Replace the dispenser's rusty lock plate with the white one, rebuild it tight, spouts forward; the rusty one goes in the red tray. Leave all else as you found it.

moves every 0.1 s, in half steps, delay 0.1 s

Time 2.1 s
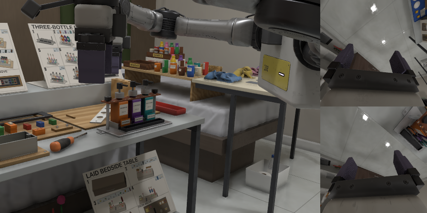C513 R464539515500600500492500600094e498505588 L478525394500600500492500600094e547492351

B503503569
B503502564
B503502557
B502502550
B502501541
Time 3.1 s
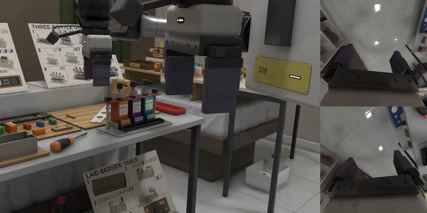C513 R461539472500600500463500593094e472505552 L511525361500600500463500593094e589492340

hold
hold
hold
L500502500
R500510500e500510500 L500510500e500510500
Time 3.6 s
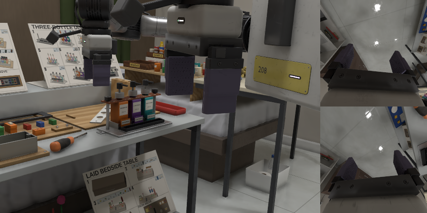C513 R461539472500600500463500593094e472505552 L511525361500600500463500593094e589492340

R500526500e500524500 L500524500e500524500
R500542500e500540500 L500540500e500538500
R500550500e500548500 L500552500e501546498
R500548500e500544500 L500550500e501544498
R500538500e500536500 L500538500e500536500
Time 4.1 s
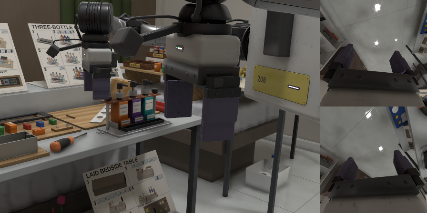C513 R461549472500600500463500593094e472514552 L511535361500600500463500593094e589501340

R500536500e500536500 L500536500e502536501
R500542500e500542500 L500542500e500542500
R502540501e500540500 L500538500e500542500
R502540501e500540500 L500538500e500542500
R500540500e500542500 L500540500e500542500
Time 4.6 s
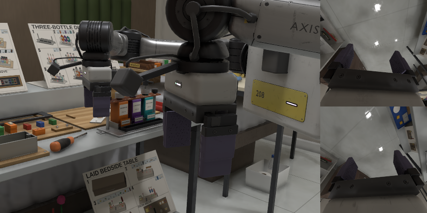C513 R461560472500600500463500593094e472524553 L511545361500600500463500593094e589511340

R500534500e501538498 L500534500e500538500
R500518500e501524498 L500518500e499524502
hold
hold
hold
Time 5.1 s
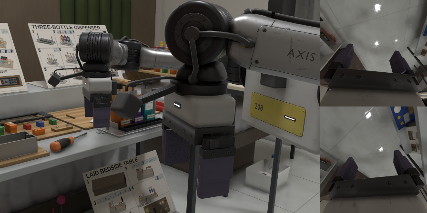C513 R461564472500600500463500593094e472530552 L511550361500600500463500593094e589517340

hold
R501490506500500500460
R504472517500502500460
R508448543500504500460
R513436570500506500460
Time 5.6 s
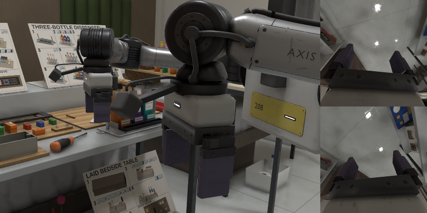C513 R462559476500600500464500593082e472527556 L511550361500600500463500593094e589517340

R518448596500510500460
R522472613500514500462
R525490619501520498500
R525498619501526498500
R525502619501532498500e559502613
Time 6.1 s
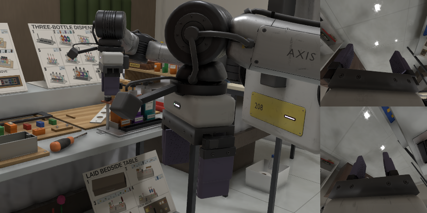C513 R468551504500600500478500598037e481526582 L511550361500600500463500593094e589517340

R523502618500536500500
R525500619500540500500
R525502619501544498500
R525500619501548498500
R523500618501548498500
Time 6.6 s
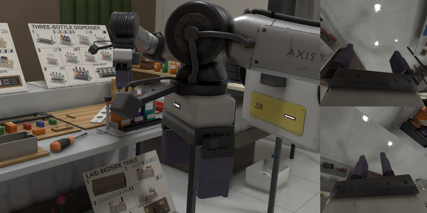C513 R474551535500600500515500599035e501528609 L511550361500600500463500593094e589516340

R523500618501546498500
R523502618500544500500
R525500619502542501500
R525500619503540499500
R523500618501534498500e601514542
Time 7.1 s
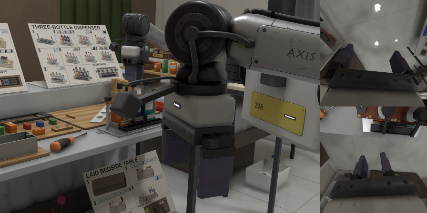C513 R480551566500600500552500585035e529531626 L511550361500600500463500593094e589516340

R523500618500528500500e598516535
R524500616500522500500e598512528
R523500614500518500500e596490520 Le500498500
R519502602502512501500e589474513
R516500583502506501500e570464506
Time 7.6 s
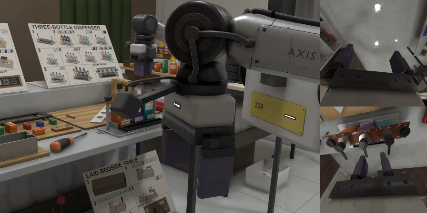C513 R486551595500600500568500574035e554530633 L511550361500600500463500593094e589517340

R509500553e539474501
R505500527500502500500e522478499
R500502507e510484499
Re506484499
R500502500
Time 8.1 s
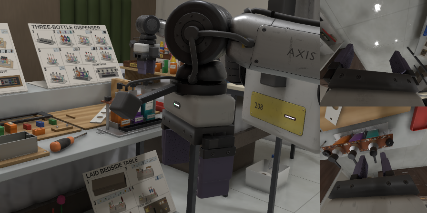C513 R487551603500600500569500573035e561525633 L511550361500600500463500593094e589517340

Re501488498
hold
hold
hold
R500504500
R499510502
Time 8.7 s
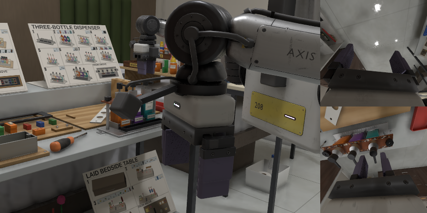C513 R487552603500600500569500573035e562523633 L511550361500600500463500593094e589516340

R499524502
R497534501
R500540500
R500540500
R500528500
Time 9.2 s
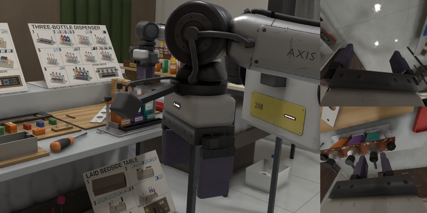C513 R487558603500600500569500573035e563523633 L511550361500600500463500593094e589516340

R500516500500500500465
hold
hold
hold
hold
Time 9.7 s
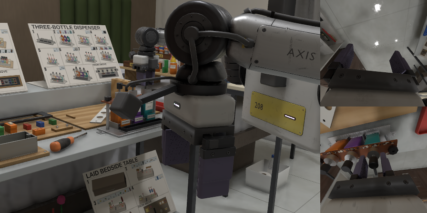C513 R487562603500600500569500573032e563523633 L511550361500600500463500593094e589516340

hold
hold
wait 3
R500496500
R500490500
R500472500
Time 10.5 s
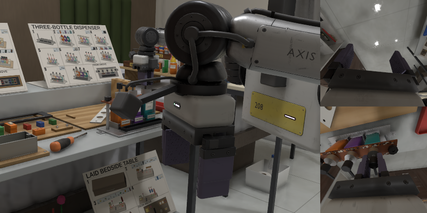C513 R487562603500600500569500573021e563523633 L511550361500600500463500593094e589516340

R500452500500498500500
R499444502500492500500
R495454504501480498500e491490499
R480476516501446498500e482490498
R464504532500412500500
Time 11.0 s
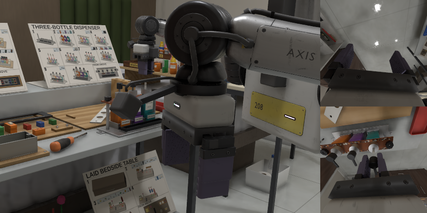C513 R486551605500600500554500584021e561521632 L511550361500600500463500593094e589517340

R447540547500394500500
R436570557502388501500
R440596554502386501500
R451614545502386501500
R471622527502400501500e473514497
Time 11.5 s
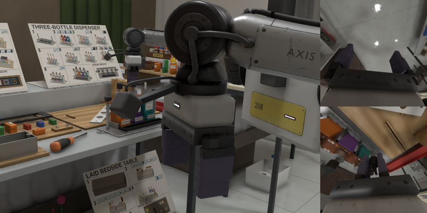C513 R471570617501600500459500591021e552523632 L511550361500600500463500593094e589516340

R488622511502418501500e484518499
R498612503499450502500
R500598500499480502500
R500568500
R502538501
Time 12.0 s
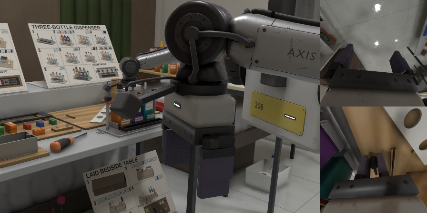C513 R470596619500600500427500568021e547526631 L511550361500600500463500593094e589516340

R502516501
R500508500
hold
hold
R500500500
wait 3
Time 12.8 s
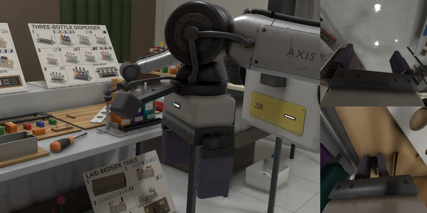C513 R470598619500600500427500569021e547527631 L511550361500600500463500593094e589516340

R500500500500500500512
hold
hold
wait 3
R501498498
R501490498
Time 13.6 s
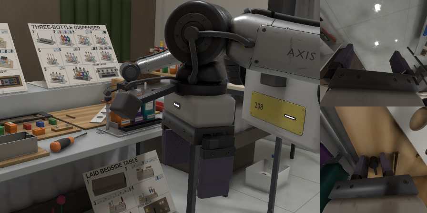C513 R470598619500600500427500569033e547526631 L511550361500600500463500593094e589516340

R500472500500506500500
R500440500500528500500
R500410500500554500503
R500392500500582500500
R500386496500602500500e509494501
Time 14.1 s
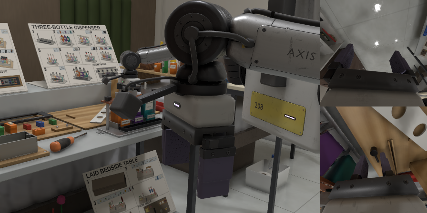C513 R470584619500600500448500585033e549525632 L511550361500600500463500593094e589516340

R503382480500612500500e504498500
R507388462498612499500e496502500
R514402440498610499500e488492497
R517422423500602500500e489474495
R518454410500578500500e485468493
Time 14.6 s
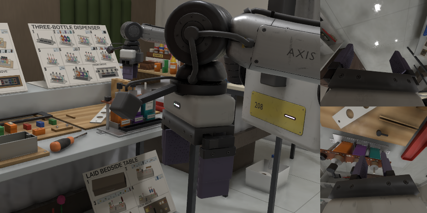C513 R472554607499600501549500587036e550522631 L511550361500600500463500593094e589516340

R520480408498552499500
R516496425498526499500
R511506448
R504526474
R501546491
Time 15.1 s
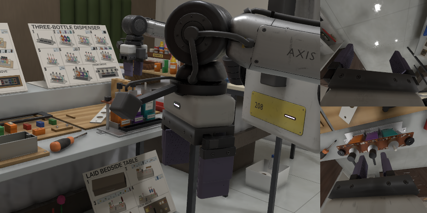C513 R476554591500600501568500573036e546520630 L511550361500600500463500593094e589516340

R501548498
R501538498
R500522500
R500510500500500500464
R500502500
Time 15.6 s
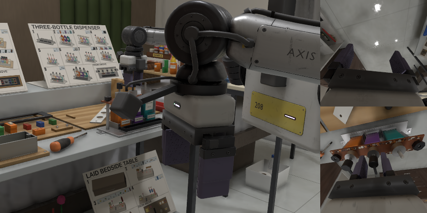C513 R476562591500600500568500573036e547519631 L511550361500600500463500593094e589516340

hold
hold
hold
hold
hold
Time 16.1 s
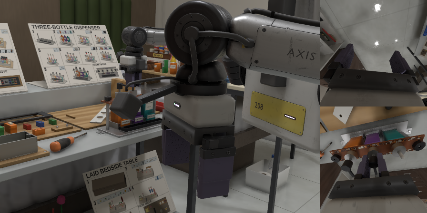C513 R476562591500600500568500573021e547519631 L511550361500600500463500593094e589516340

hold
R500498500
R500492500
R500480500
R500468500
R500464500
R497472501500496500500
R492486505500474500500
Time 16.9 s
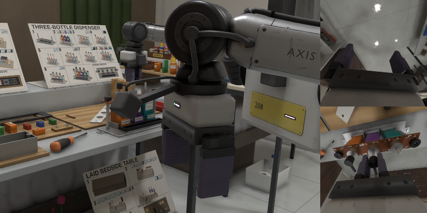C513 R476556591500600500568500573021e547519630 L511550361500600500463500593094e589516340

R485496512500448500500
R467502526501418498500
R450508539501398498500e465522495
R438530546500388500500
R437556548500386500500
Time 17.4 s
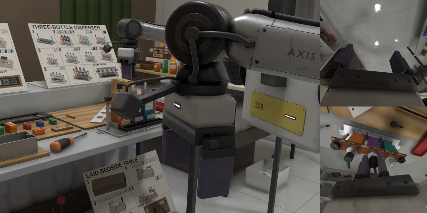C513 R468556597500600500511500599021e541523630 L511550361500600500463500593094e589516340

R453588537502386501500
R471610524502392501500
R488618511501420503500
R496618502500452500500
R500606500500478500500
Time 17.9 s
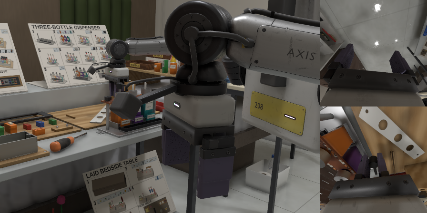C513 R459581604500600500431500572021e536525628 L511550361500600500463500593094e589516340

R500590500
R502560501
R502534501
R502514501
hold
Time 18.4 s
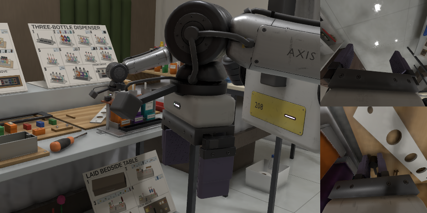C513 R459598604500600500427500568021e533527628 L511550361500600500463500593094e589516340

hold
R500502500500500500512
hold
hold
hold
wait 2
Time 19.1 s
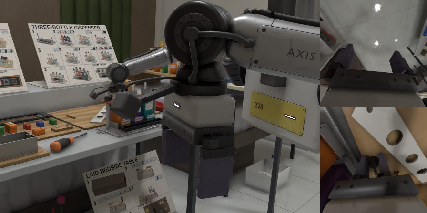C513 R459599604500600500427500568033e533527628 L511550361500600500463500593094e589516340

R498494499
R498484499
R500458500
R502426501
R500400500500502500503e516492505
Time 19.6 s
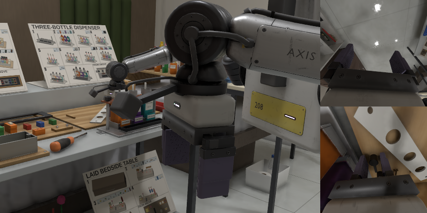C513 R459593604500600500427500568033e535526628 L511550361500600500463500593094e589516340

R500386500500506500500e514496504
R502382489500530500500e506498501
R504382474500566500500
R508392453500594500500
R514412433500604500500
